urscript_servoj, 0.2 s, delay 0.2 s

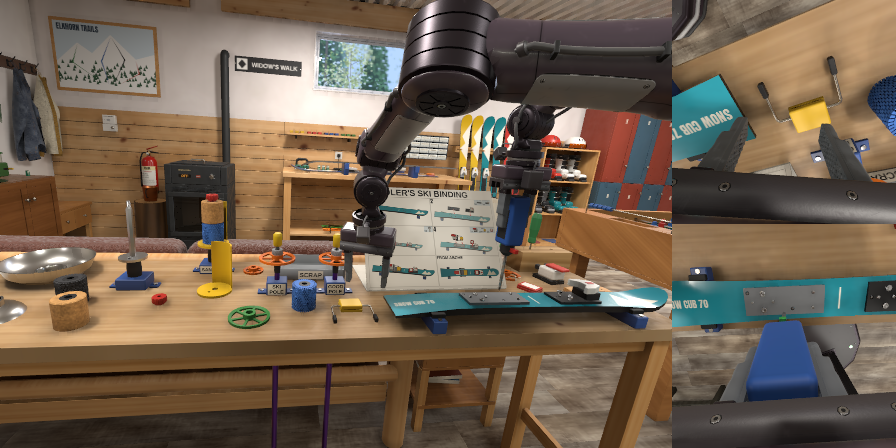R joints 117 3 -109 93 -71 26 17, 435 51 240, -1 0 -100, -29 -96 0, 42. L joints 96 52 -116 80 -61 10 -105, 562 334 97, 11 -12 -99, 71 71 0, 68. Torso joints 782. Base. Camera -4 725 385, 85 -46 -24, -46 -89 6
servoj([2.0418, 0.0548, -1.9021, 1.6302, -1.2354, 0.4575, 0.3011]) # right
rq_move(158) # right
servoj([1.6819, 0.9063, -2.0310, 1.3939, -1.0582, 0.1749, -1.8369]) # left
rq_move(98) # left
set_torso([0.782])
set_base([0.000, 0.000, 0.0000])

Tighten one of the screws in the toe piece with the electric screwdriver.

servoj([2.1332, 0.3420, -1.9565, 1.9725, -1.1935, 0.4216, 0.3454]) # right
rq_move(181) # right
servoj([1.5580, 0.8189, -1.9584, 1.2177, -0.9549, 0.1042, -1.4954]) # left
